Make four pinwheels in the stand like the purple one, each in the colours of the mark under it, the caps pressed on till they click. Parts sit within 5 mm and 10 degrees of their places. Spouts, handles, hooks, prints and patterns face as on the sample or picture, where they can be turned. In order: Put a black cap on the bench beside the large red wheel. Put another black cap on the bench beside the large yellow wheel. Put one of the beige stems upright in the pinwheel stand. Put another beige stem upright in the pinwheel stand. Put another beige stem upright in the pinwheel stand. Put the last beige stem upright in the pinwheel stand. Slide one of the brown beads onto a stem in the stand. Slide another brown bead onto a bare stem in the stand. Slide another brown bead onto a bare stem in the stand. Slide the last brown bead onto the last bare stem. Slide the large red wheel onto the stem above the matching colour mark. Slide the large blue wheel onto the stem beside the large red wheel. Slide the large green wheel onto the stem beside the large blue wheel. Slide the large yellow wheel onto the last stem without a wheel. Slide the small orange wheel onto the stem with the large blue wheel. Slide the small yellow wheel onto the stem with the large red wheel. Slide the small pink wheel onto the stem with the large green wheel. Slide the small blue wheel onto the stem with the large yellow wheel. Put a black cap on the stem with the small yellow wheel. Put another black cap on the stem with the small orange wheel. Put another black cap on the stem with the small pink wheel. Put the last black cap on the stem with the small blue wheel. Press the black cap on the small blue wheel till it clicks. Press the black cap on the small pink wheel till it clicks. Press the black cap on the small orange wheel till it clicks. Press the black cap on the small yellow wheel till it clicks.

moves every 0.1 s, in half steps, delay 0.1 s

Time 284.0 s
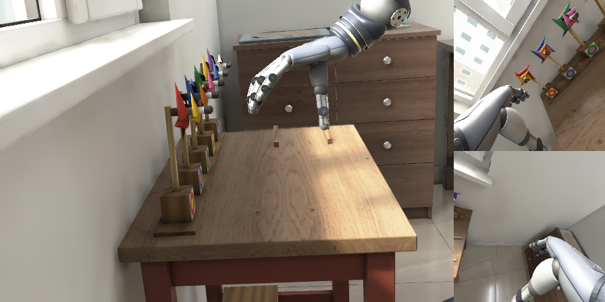C517 R596492651500600500424500565096t515488623i521606624m504606625r487607622l472604602e682483656 L522551467469592477595528486096t515512623i521395624m504395626r487395622l472401605e560446431

Ll500497498
hold
hold
hold
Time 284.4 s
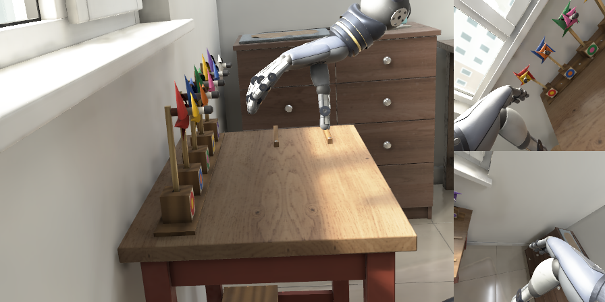C517 R596492651500600500424500565096t515488623i521606624m504606625r487607622l472604602e682483656 L522551467469592477595528486096t515512623i521394624m504394625r487393622l472397603e560446431

hold
hold
hold
hold
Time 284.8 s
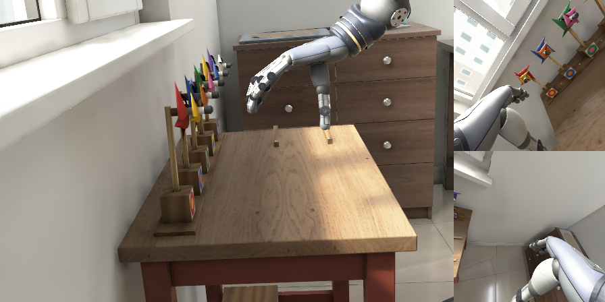C517 R596492651500600500424500565096t515488623i521606624m504606625r487607622l472604602e682483656 L522551467469592477595528486096t515512623i521394624m504394625r487393622l472396602e560446431

hold
hold
hold
hold
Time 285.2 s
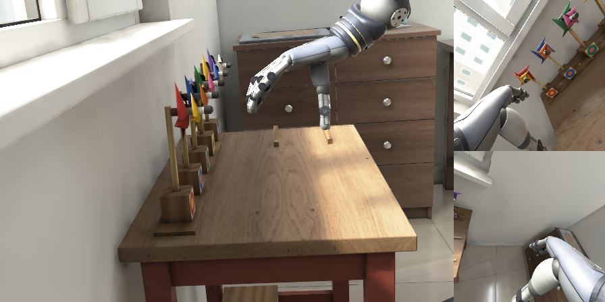C517 R596492651500600500424500565096t515488623i521606624m504606625r487607622l472604602e682483656 L522551467469592477595528486096t515512623i521394624m504394625r487393622l472396602e560446431

hold
hold
hold
hold
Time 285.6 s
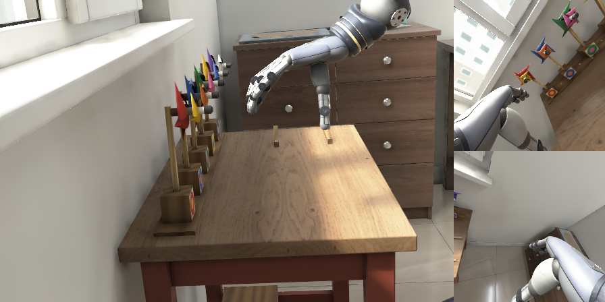C517 R596492651500600500424500565096t515488623i521606624m504606625r487607622l472604602e682483656 L522551467469592477595528486096t515512623i521394624m504394625r487393622l472396602e560446431

hold
hold
hold
hold
